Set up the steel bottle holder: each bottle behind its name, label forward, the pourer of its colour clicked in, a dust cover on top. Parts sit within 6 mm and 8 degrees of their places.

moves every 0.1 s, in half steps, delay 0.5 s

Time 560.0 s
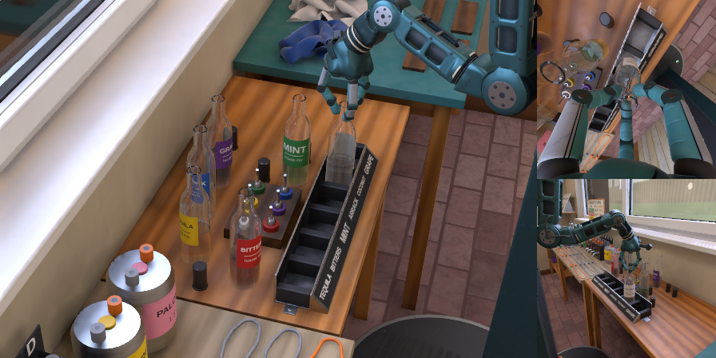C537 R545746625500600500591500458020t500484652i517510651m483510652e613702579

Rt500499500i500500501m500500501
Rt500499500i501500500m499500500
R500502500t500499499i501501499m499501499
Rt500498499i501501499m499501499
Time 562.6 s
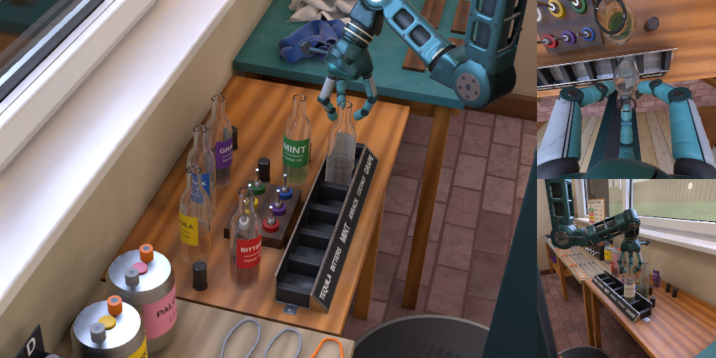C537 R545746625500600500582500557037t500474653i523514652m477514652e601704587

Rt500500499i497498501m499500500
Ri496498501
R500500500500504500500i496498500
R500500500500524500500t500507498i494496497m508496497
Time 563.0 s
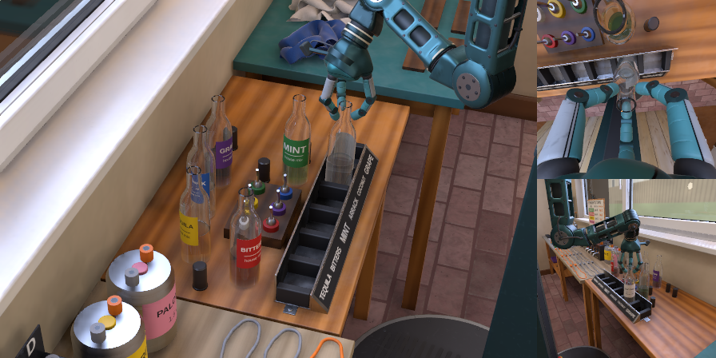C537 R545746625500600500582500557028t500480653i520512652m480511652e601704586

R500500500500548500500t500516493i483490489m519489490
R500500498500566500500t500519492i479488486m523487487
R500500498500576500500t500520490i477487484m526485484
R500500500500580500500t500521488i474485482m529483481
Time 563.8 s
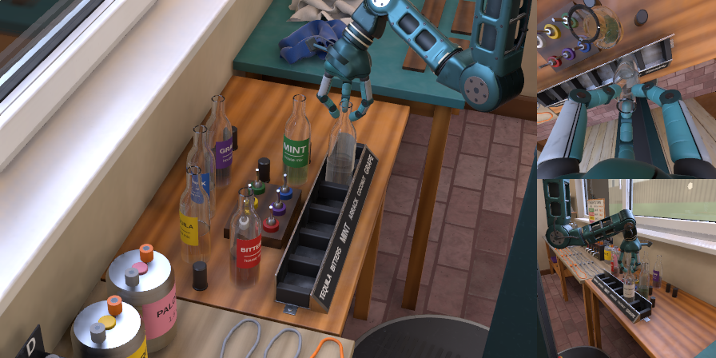C537 R545747625500600499599500513021t500483651i515509651m481511652e606703581

Rt500519490i477488485m528485483
Rt500518491i478489487m527485484
R500500500500500500500i479489487
Rt500514493i483492490m521488488
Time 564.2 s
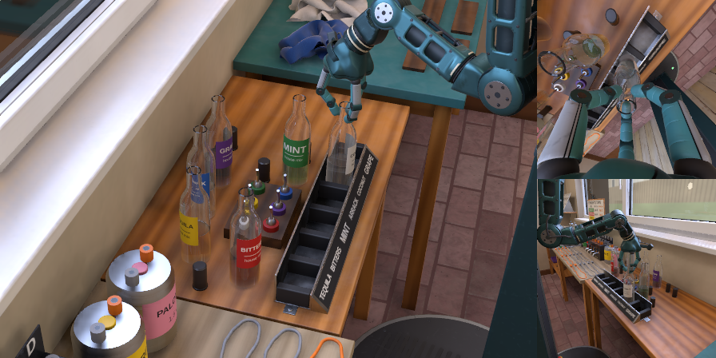C537 R545747625500600500592500461020t500484651i514508651m480511652e612702579

R500498498t500505498i494497497m508496497
Rt500499500i500500499m499500500
R500498500i501500500
Rt500499500i501501500m499501500
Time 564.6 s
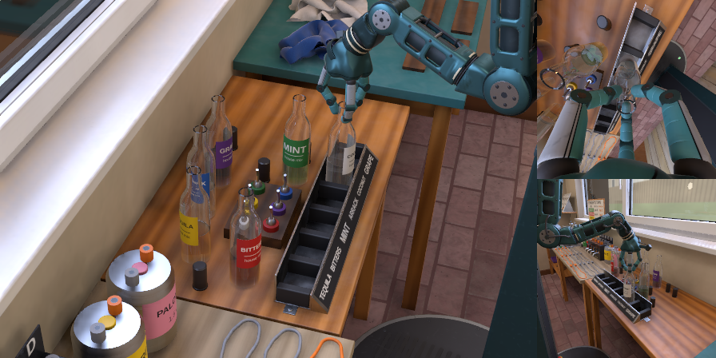C537 R545747625500600500590500457021t500484651i515508651m480511652e613702579

Rt500498500i501501500m499501500
Rt500493500i505503500m496503500
Rt500489500i510506500m493504500
Rt500491500i510506500m495503500
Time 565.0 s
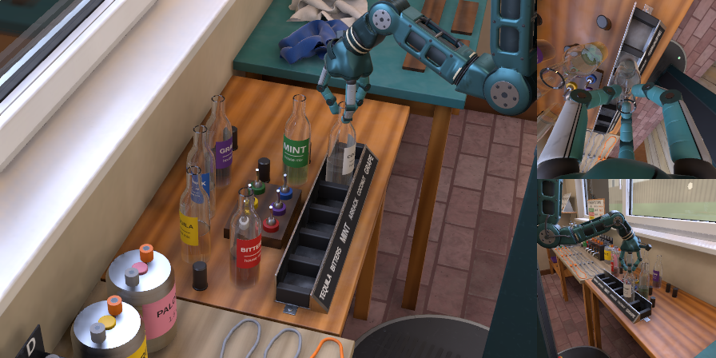C537 R545746625500600500590500457025t500481652i516509652m479512653e613702579

Ri508505500m499501500
Ri502501500
R502496500
R502474500
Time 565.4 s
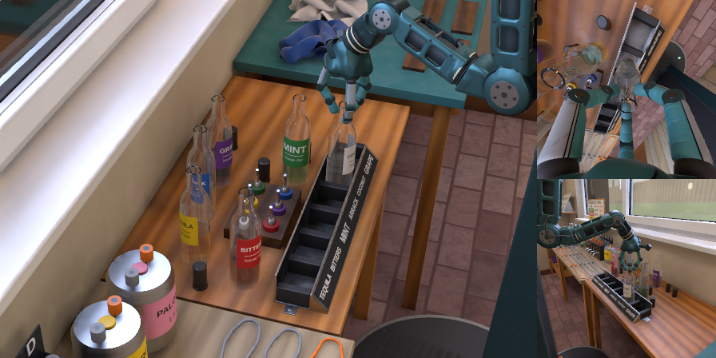C537 R545746625500600500590500457032t500477652i520511652m476514653e613702579

R500450500500498500500
R496438499501492502500
R490438498501484504500
R486450498505476505500
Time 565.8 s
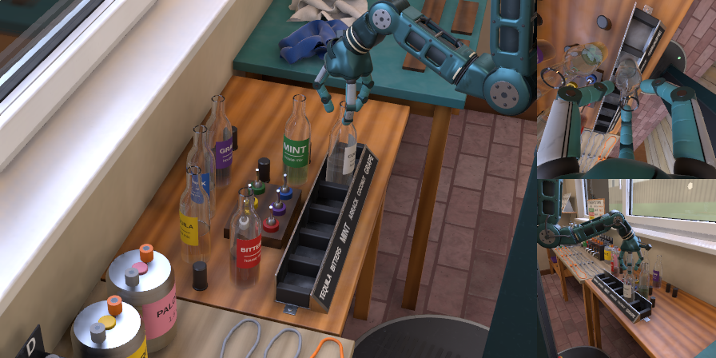C537 R545746625500600500590500457045t500470652i528516652m474515653e613702579

R484466498506470508500
R482478497506466510500
R480484497508466510500
R482490499508466508500
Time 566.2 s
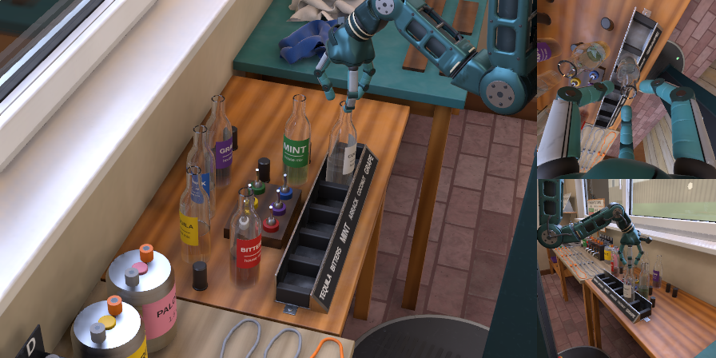C537 R544734625497600501593503462044t500470652i527516652m474515653e610703581

R482494499508464508500
R480496499510464509500
R480498499510466509500
R480500497510466509500
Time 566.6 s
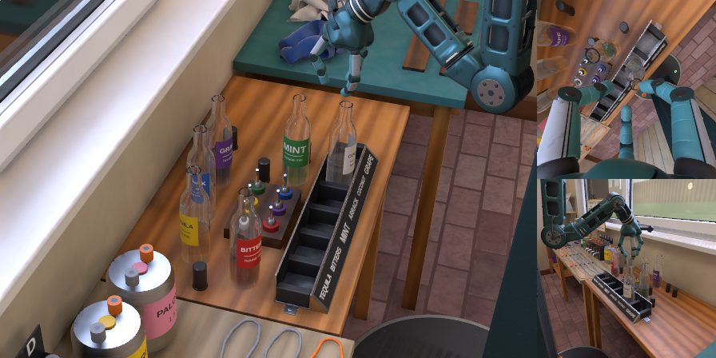C537 R540728625491599505598510483044t500470652i527516652m474515653e608703582

R482502499513466507500
R482504499513466507500
R480504499513466507500
R480504499515466506500
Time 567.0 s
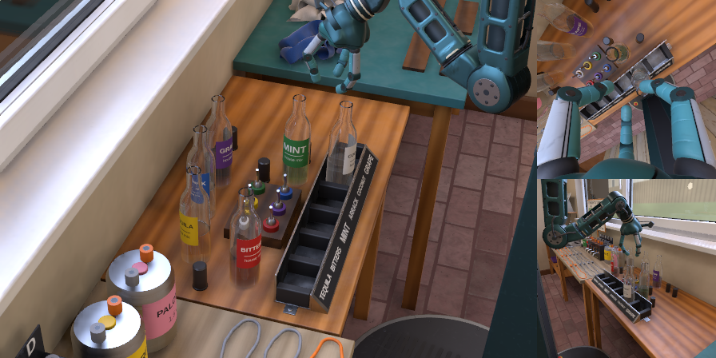C537 R535727625482598509598517514044t500470652i527516652m474515653e606704582

R479504501515468506500
R479506501515468506500
R479506501516466504500
R479508501516466502500
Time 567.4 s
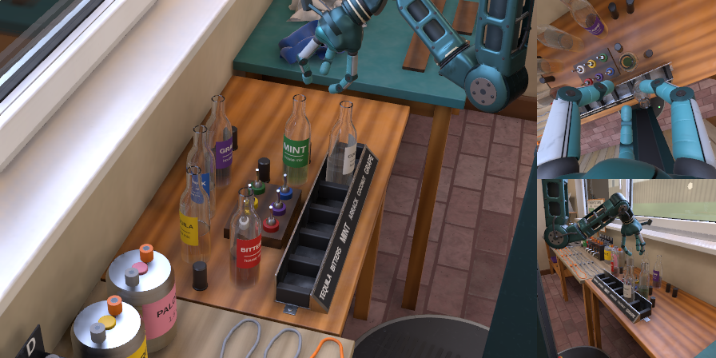C537 R531727624475596512591519538044t500470652i527516652m474515653e605704583

R479508501516468504500
R479508503517468504500
R479508503518468503500
R479508503518468503500
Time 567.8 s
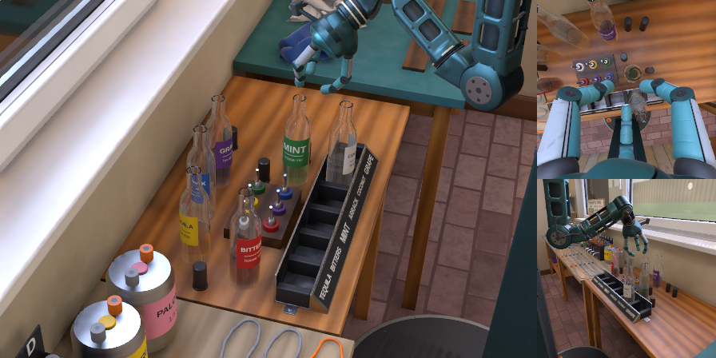C537 R527728625467593516577517561044t500470652i527516652m474515653e603704585

R478508505518468503500
R478508505520468501500
R478508505520470501500
R478508505520470501500
